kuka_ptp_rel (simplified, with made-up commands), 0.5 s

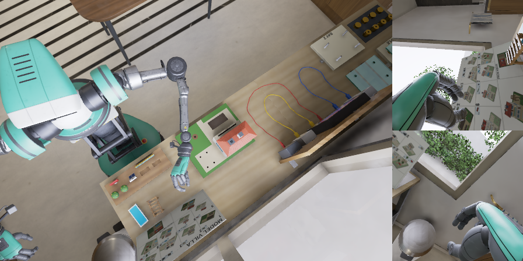R joints 60 115 -38 127 92 -49 26, 436 -401 273, 19 -1 -98, 98 0 19, 32, tips 15 23 124, 23 70 125, 7 71 125, -10 40 66, -22 39 59. L joints 73 78 -74 110 -5 8 39, 600 226 208, 87 -15 -48, -12 87 -48, 20, tips 15 -29 124, 23 -64 126, 6 -64 126, -10 -40 66, -22 -39 60. Torso joints 231. Base. Camera 639 253 1261, -21 15 -97, 58 82 1

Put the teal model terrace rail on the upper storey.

R: GRIP(31.8)
L: PTP_REL {A1 8.09, A2 -0.67, A3 -8.59, A4 0.32, A5 -14.22, A6 7.79, A7 2.47}
L: GRIP(19.6)
